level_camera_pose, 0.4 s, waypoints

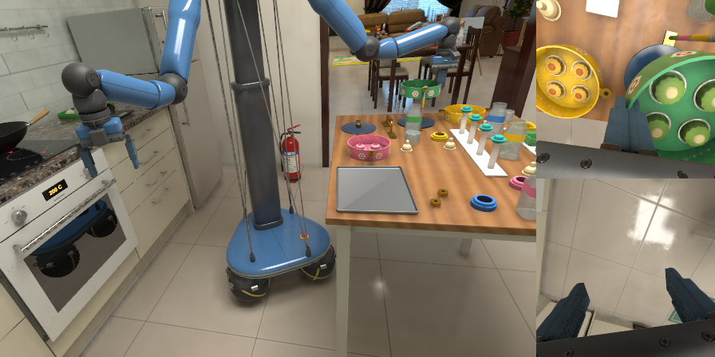R -436 318 718, 0 100 0, 96 0 29, 94. L 697 355 1334, 0 100 0, -97 0 23, 4. Base. Camera 519, -5 48 88, 99 10 0
R391580429500600500596500529094 L674589584500600500403500523004 B500500500

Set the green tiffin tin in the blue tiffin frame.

L674605583499600500403499523000
